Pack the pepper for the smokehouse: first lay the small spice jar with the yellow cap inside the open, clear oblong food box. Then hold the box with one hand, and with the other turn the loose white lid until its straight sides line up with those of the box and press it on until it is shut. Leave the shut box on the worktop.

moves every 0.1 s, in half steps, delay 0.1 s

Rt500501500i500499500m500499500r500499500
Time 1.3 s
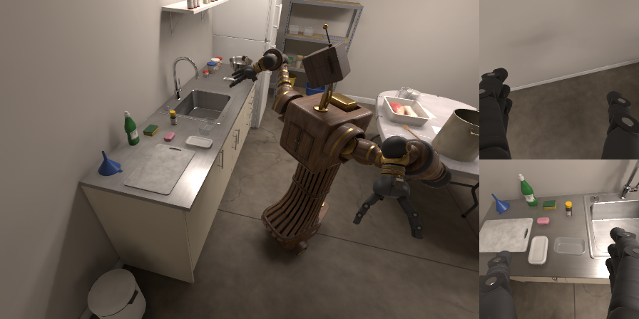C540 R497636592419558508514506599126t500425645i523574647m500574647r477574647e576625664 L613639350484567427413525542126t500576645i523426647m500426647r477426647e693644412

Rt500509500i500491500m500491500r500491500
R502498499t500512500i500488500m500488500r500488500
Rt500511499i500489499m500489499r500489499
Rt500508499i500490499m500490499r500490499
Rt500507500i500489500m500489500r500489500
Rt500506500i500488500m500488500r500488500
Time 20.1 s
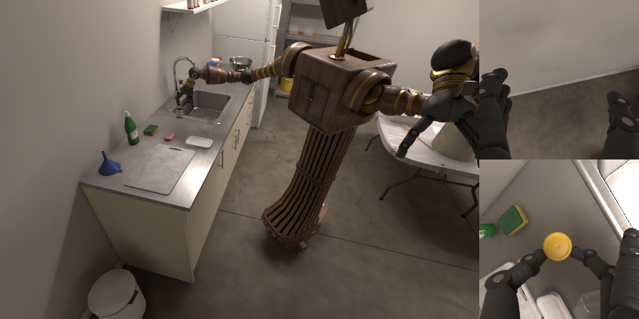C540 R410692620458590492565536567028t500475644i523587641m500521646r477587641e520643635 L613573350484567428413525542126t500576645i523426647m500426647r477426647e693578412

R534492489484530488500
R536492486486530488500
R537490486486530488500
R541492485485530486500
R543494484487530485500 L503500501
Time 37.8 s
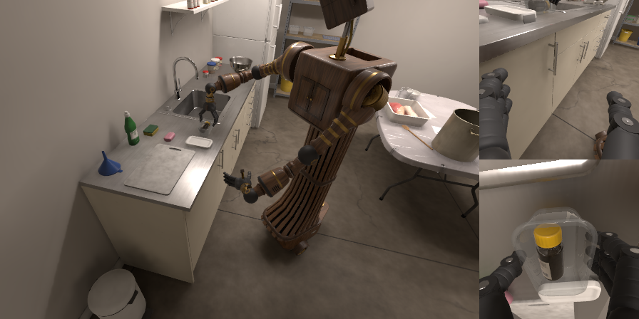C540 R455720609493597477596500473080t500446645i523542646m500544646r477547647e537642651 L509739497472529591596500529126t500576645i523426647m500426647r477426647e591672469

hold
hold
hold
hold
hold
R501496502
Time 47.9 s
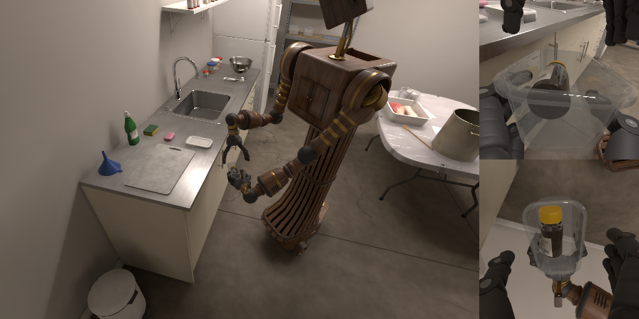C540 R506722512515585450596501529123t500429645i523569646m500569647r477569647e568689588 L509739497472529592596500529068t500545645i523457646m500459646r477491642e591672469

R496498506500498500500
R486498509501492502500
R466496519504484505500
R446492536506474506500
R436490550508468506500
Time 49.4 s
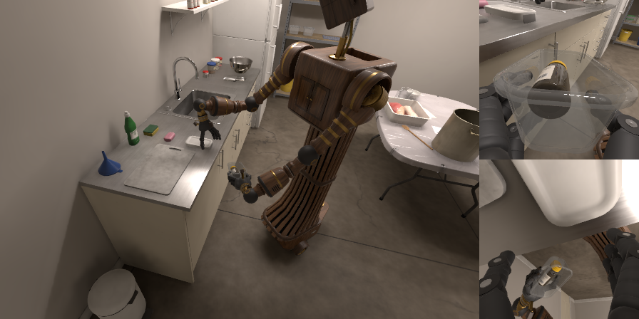C540 R463715546526594481550504586123t500429645i523569646m500569647r477569647e525671592 L509739498472530591596500529068t500545645i523457646m500459646r477491642e591672469

R432490551507468508500
R446490542507472508500
R466490530506480506500
R482494516503490503500
R495498504501496502500
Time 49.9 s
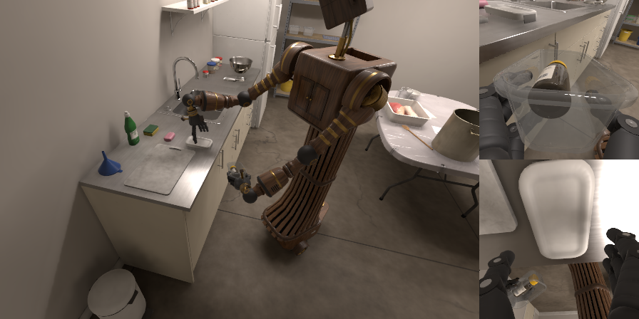C540 R446713559524597494524500597123t500429645i523569646m500569647r477569647e514661588 L509739498472530591596500529068t500545645i523457646m500459646r477491642e591672469

R499498498
hold
hold
R502508499t500502501i500498501
R503518503t500510502i500495501m500496501r500496501
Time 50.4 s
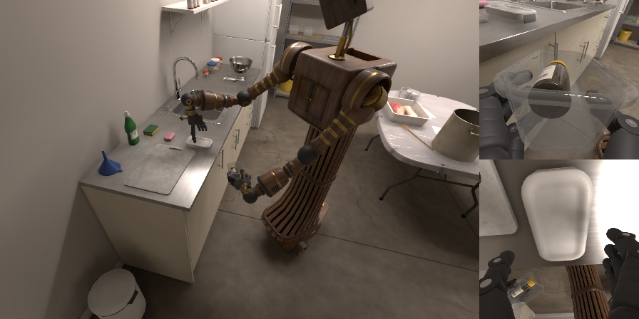C540 R446713559524597494523500597123t500429645i523569646m500569647r477569647e514661588 L509739497473530592596500529068t500545645i523457646m500459646r477491642e591672469

R503528503t500503500i500499500m500499500r500499500
R501538497t500509502i500495501m500495501r500495501
R499538496503500501500t500498498i500500499m500499499r500499499
R499534498t500502500i500498500m500499500r500499500
R500526500t500498498i500499499m500500499r500499499
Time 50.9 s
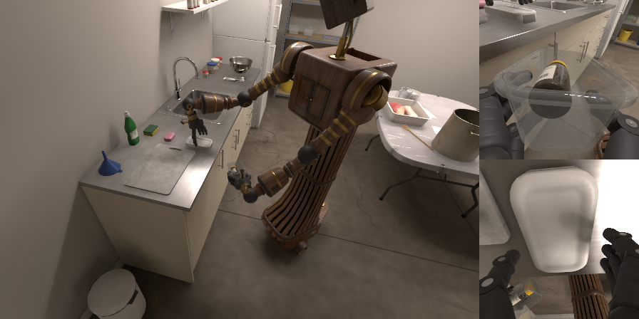C540 R446722559523597495523500597112t500436646i523564647m500565647r477565647e515662586 L509739497472530591596500529068t500545645i523457646m500459646r477491642e591672469

R503520501t500507499i500490499m500491499r500491499
R503512501t500509499i500489499m500489499r500489499
R503506501t500509500i500488500m500489500r500489500
R501502502t500507500i500494500m500495500r500495500
Rt500495500i500498500m500499500r500499500
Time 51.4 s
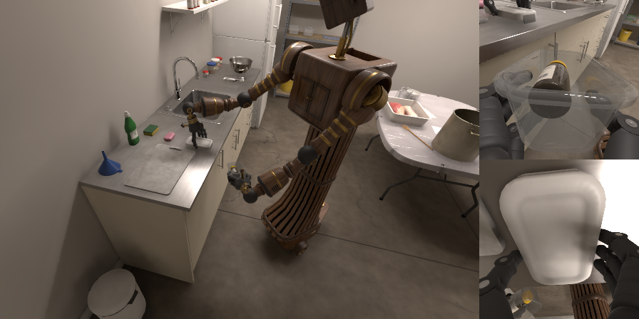C540 R446726559523597495523500597095t500442645i523554646m500555646r477555646e515662585 L509739497472530591596500529068t500545645i523457646m500459646r477491642e591672469

Rt500508502i500493501m500494501r500494501
Rt500521502i500488501m500488501r500488501
Rt500530500i500485501m500484501r500484501
Rm500485500r500485500
Rt500532497i500482499m500482499r500482499
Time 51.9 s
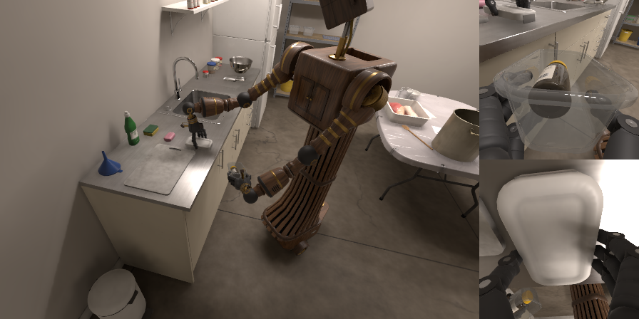C540 R446726559523597495523500597092t500442646i523552647m500552647r477552647e515662585 L509739497472530591596500529068t500545645i523457646m500459646r477491642e591672469

hold
hold
hold
Rt500531499i500484500m500484500
Rt500529499r500484500
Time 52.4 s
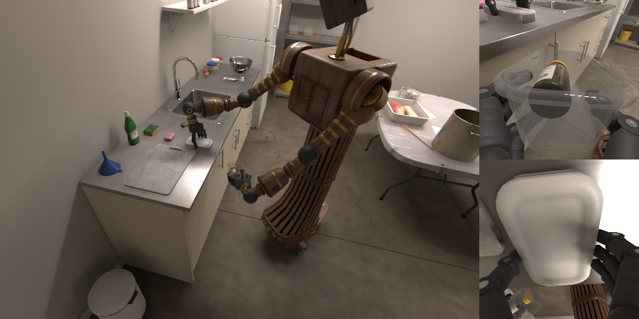C540 R446727559523597495523500597092t500442645i523551646m500551647r477551647e515662585 L509739497472530591596500529068t500545645i523457646m500459646r477491642e591672469

Rt500528500i500485500m500485500r500485500
Rt500527500i500486500m500486500 L500498500
Rr500486500
Rt500526500
R504498505
hold
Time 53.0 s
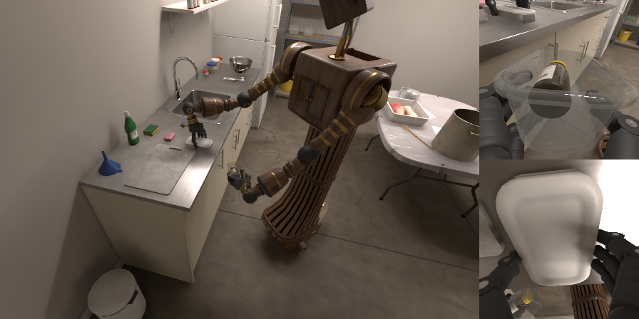C540 R446727560523597495523500597092t500442645i523551646m500551647r477551647e515662586 L509739497473530592596500529068t500545645i523457646m500459646r477491642e591672469

R500500500i500487500m500487500
R497500497 L499500498
Rt500525500
hold
R503494501
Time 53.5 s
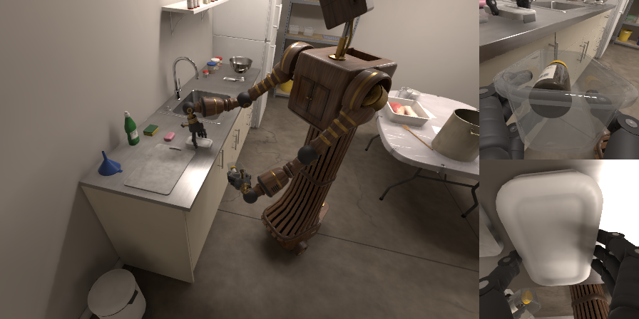C540 R446727560523597495523500597092t500442645i523551646m500551647r477551647e515662586 L509739497472530591596500529068t500545645i523457646m500459646r477491642e591672469

R503486501
R508476498497504499500
R518466486497510497500
R535464472497518497500
R554472458494526496500
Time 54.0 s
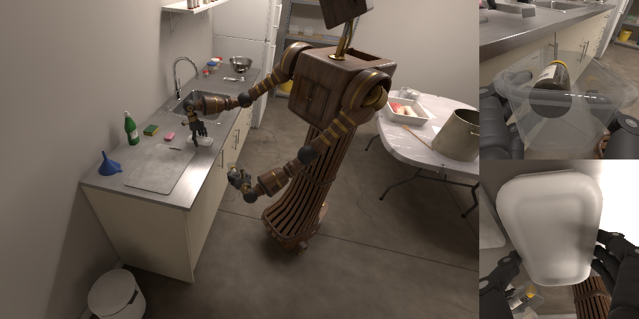C540 R449721557524597492528501596092t500442645i523551646m500551647r477551647e518665588 L509739498472530591596500529068t500545645i523457646m500459646r477491642e591672469

R569478446493532492500
R574478443493534492500 L502496499
R573480441491536492500
R571484441491536490500 L498498501
R572488443491536490500
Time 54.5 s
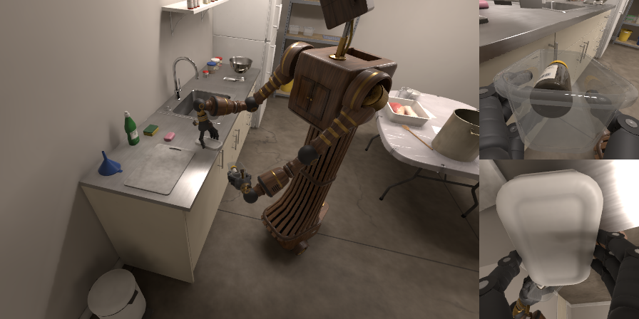C540 R466715543525595480554504584092t500442645i523551646m500551647r477551647e528673592 L509739497472530591596500529068t500545645i523457646m500459646r477491642e591672469

R574494443491536490500
R573500441493534490500 L502498499
R573508441493534492500
R573514441491536492500
R573516439491536492500
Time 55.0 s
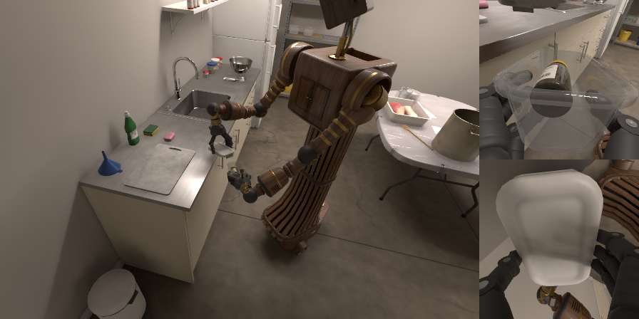C540 R486715527523591465579504561092t500442645i523551646m500551647r477551647e543682591 L509739498472530591596500529068t500545645i523457646m500459646r477491642e591672469

R571514441491534492500
R570512444491532492500
R561510453493528492500
R542508468496520495500
R522504483497512497500
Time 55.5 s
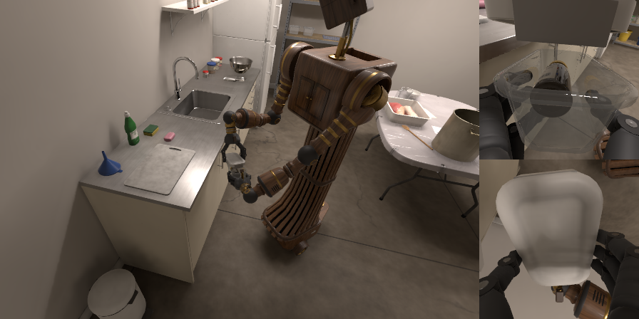C540 R504718511516586452594501533092t500442645i523551646m500551647r477551647e565689584 L509739497472530591596500529068t500545645i523457646m500459646r477491642e591672469

R509500495 L501498502
hold
R500500500
R499500498
R501500491504500501500
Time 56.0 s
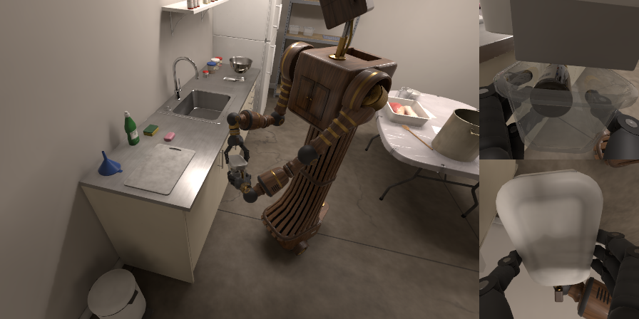C540 R507719509514585450596500528092t500442645i523551646m500551647r477551647e570689582 L509739498472530591596500529068t500545645i523457646m500459646r477491642e591672469

R505502482509500503500
R506506479511502503500 L502498499
R505510488507502502500 L502498499
R501508497 L501498502
R500504500
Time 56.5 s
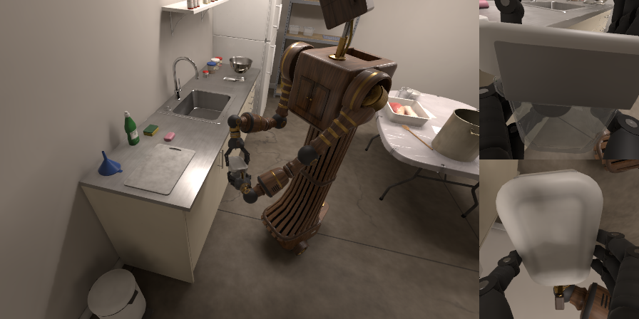C540 R508721505513589455596500527092t500442645i523551646m500551647r477551647e572689574 L509739497472529591596500529068t500545645i523457646m500459646r477491642e591672469

R499502503
R498502507
R499504509499500498500
R499504504497500497500
R501502502494498496500 L502498499
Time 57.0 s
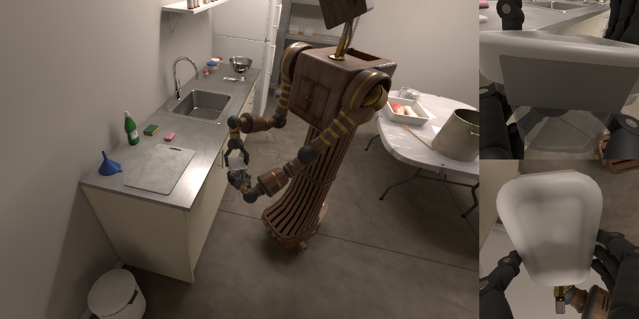C540 R507722505513588455596499527092t500442645i523551646m500551647r477551647e571689576 L509739497472530591596500529068t500545645i523457646m500459646r477491642e591673469

R499504503495498491500
R496504501497498490500
R495504497499498490500
R499504496502498493500 L500498500
R503502497501498497500
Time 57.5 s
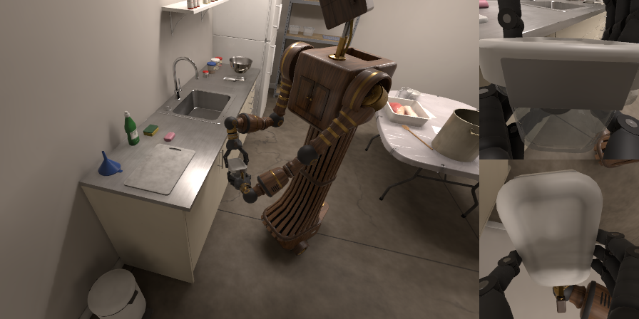C540 R507724505521585452595492529092t500442645i523551646m500551647r477551647e566689577 L509739497472530591596500529068t500545645i523457646m500459646r477491642e590672469

R506500498
R507498502
R509500501 L502498499
R506502500499502504500
R504504499498502507500
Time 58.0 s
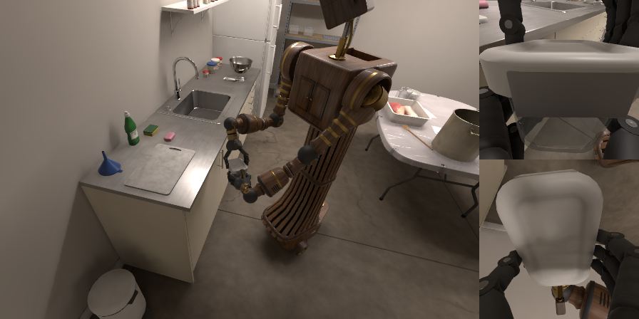C540 R508724505522585453595492529092t500441645i523551646m500551647r477551647e567689577 L509739498472530591596500529068t500545645i523457646m500459646r477491642e591672469

R504504501497502509500
R504504501499502509500
R502504499500502506500
R499506496
R500508494
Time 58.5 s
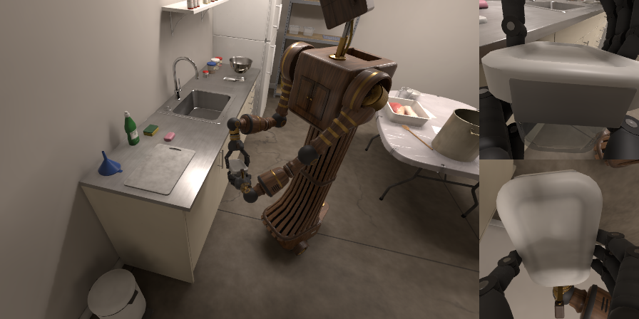C540 R508725505514586451596499527092t500442645i523551646m500551647r477551647e572689578 L509739498472530591596500529068t500545645i523457646m500459646r477491642e591673469

hold
hold
hold
hold
hold
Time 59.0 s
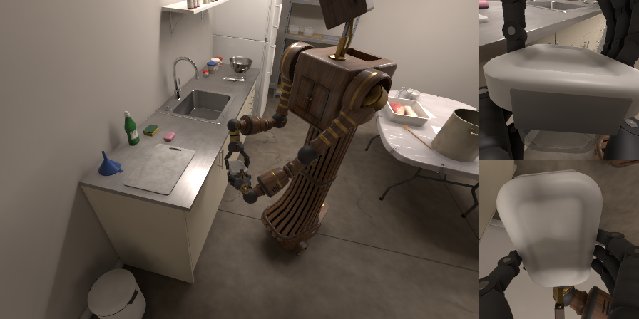C540 R508726504514586451596500527092t500442645i523551646m500551647r477551647e572689577 L509739497472530591596500529068t500545645i523457646m500459646r477491642e591672469

R500502500
R498502501
R500500500
Rt500526500
L503496501
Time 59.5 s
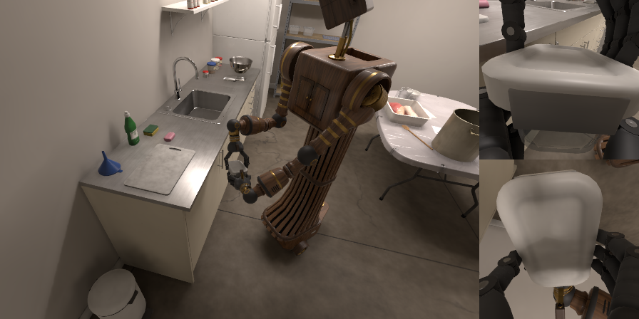C540 R508726504514586451596499527092t500442645i523551646m500551647r477551647e572689577 L509739497472530591596500529068t500545645i523457646m500459647r477491642e591672469

R500500500
R499504498 L499498503
R499512496
R501518496
R503520495t500527500i500486500m500486500
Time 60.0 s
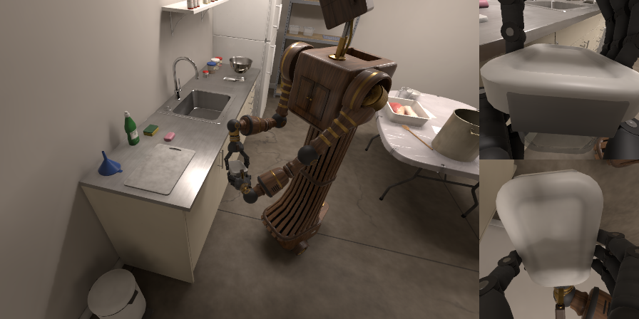C540 R508727504514586451596499527092t500442645i523551646m500551647r477552646e572689577 L509739497472530591596500529068t500544645i523457646m500458647r477491642e591672469

R504522494 L499492504
R504524494i500483500m500484500r500484500 Lt500472494i500520498m500520497
R504524492 L497488503
R504524492t500527500i500482500r500483500
R507524496
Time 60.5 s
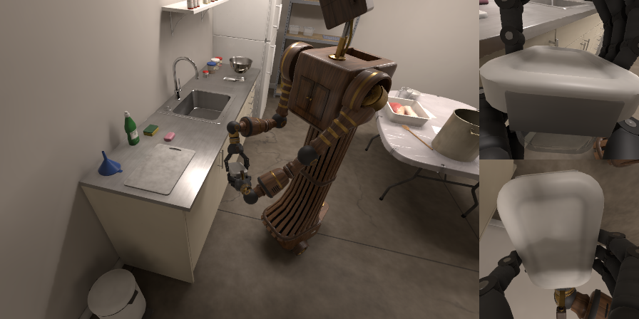C540 R508729503514586451596500527092t500443645i523552646m500552646r477552646e572689576 L509741496472531591596500529069t500542645i523455647m500456646r477491642e591672468

R508522498 L497482509
R504522494
hold
hold
hold
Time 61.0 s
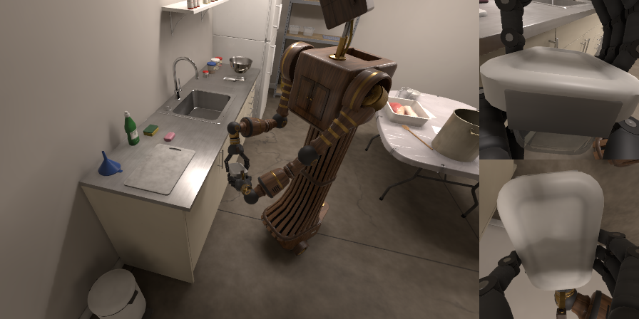C540 R508730503514586451596500527092t500443645i523552646m500552646r477552646e573689576 L510741496472531591595499530069t500542644i523454647m500455646r477491642e591672468

hold
R504508501
R504498505
R501494504500500500500
R501492504
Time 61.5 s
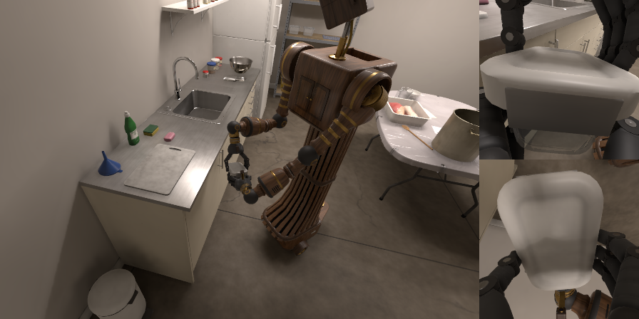C540 R508729503514586451596500527092t500443645i523551646m500552646r477552646e573689576 L509740497472530591596499529069t500542644i523454647m500455646r477491642e591672469

R501490504
R503490501
R503492501t500527500i500485500m500486500r500485500
hold
hold
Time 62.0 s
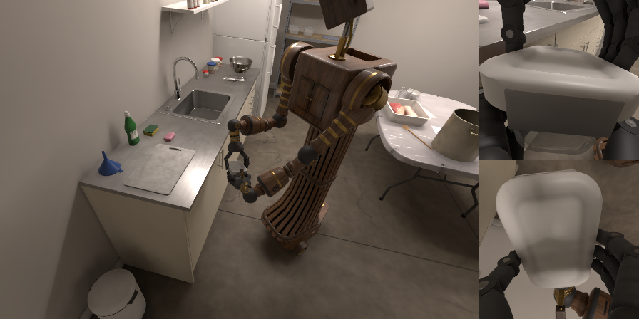C540 R508727504513586451596501527092t500441645i523550646m500551647r477551646e572689577 L509739497472529591596500529069t500542644i523454647m500455646r477491642e591673469

R503496501 L502500499
Rt500526500i500486500m500487500r500487500 L502500499
hold
Lt500480497i500516499m500517499
Lt500493500i500506500m500506500
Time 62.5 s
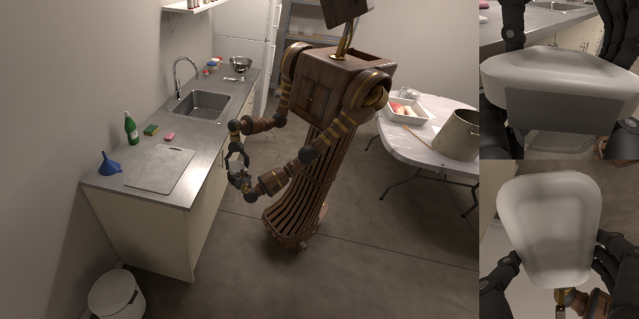C540 R508727504513586451596501527092t500441645i523550646m500551647r477551646e572689577 L509739497472529591596500529069t500542644i523454647m500455646r477491642e591672469

L500500500t500501500i500499500m500499500r500499500
Lt500502500i500498500m500498500r500498500
Lt500502500i500497500m500496500r500496500
Lt500503500i500496500m500495500r500495501
Lt500511500i500488500m500489500r500478503
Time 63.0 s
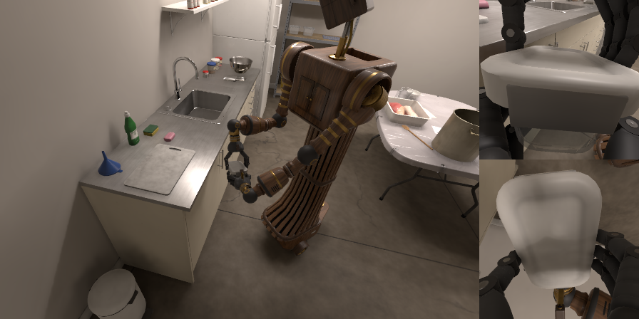C540 R508727504514586451596500527092t500441645i523550646m500551647r477551646e572689577 L509739497472529591596500529075t500546645i523452647m500452646r477488642e590672469

Lt500519499i500482500m500485500r500463505
Lt500524500i500478500m500481501r500457505
Lt500520501r500459501
Lm500492500r500475499
L504498501m500495499r500486497
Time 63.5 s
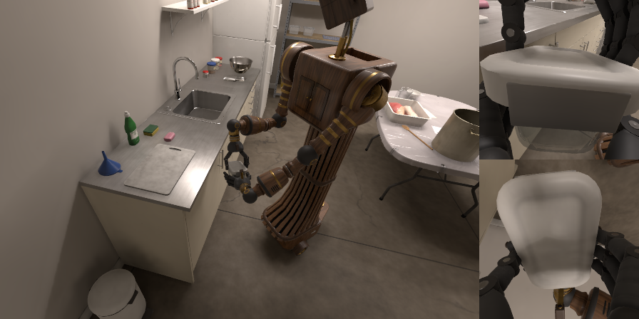C540 R508727504514586451596500527092t500441645i523550646m500551647r477551646e572689577 L508739497473529592596500529120t500569645i523427647m500431647r477441649e590672469

Lt500504499r500493498
R502498499 Lt500502499
Lm500499500
hold
R500498500
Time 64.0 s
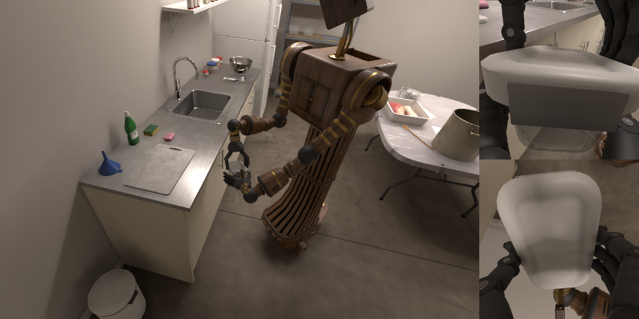C540 R508727504514586451596500527092t500441645i523551646m500551647r477551646e572689577 L509739497472529591596500529126t500575645i523426647m500426646r477426646e591672469

hold
L502498499
R501500504
R497502509 L501498497
R493504523 L503496491
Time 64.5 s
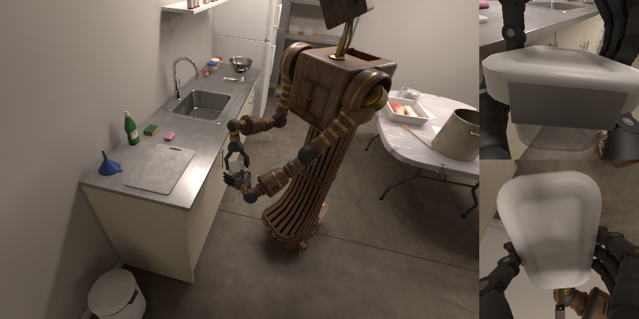C540 R508727504514586451596500527092t500441645i523551646m500551647r477551646e572689578 L509739497472529591596500529126t500575645i523426647m500426647r477426646e591673469

R489506539 L507492481
R487500550 L513488469
R484486555502502499500 L515484462
R478460555502506499500 L514484460
R473436553504508501500 L511488461
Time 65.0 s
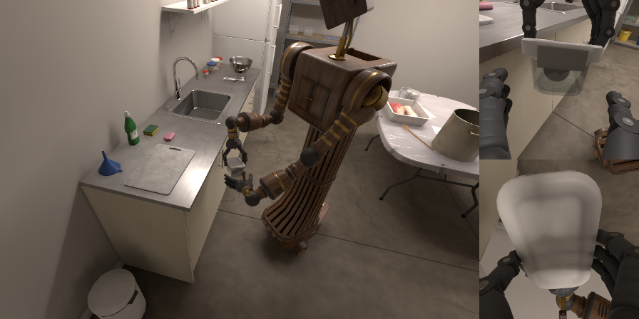C540 R505727515514586451596500527092t500441645i523551646m500551647r477551646e568689589 L511736490472530591596500529126t500575645i523426647m500426647r477426646e594674467

R470420550506508500500 L506492473
R470412550506510500500 L503494482
R472410551506510500500 L504496492
R474408548504508499500
R474408548504508499500 L503498501
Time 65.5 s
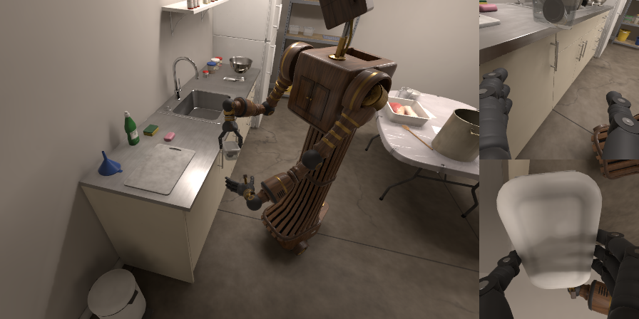C540 R496706529509589455598499518092t500441645i523551646m500551647r477551646e554683607 L513734483472530591596500529126t500575645i523426647m500426647r477426646e595674463

R472416549506510500500 L502498499
R467436555508510499500
R465462562508512499500
R460494572508514499500
R457520583508516499500
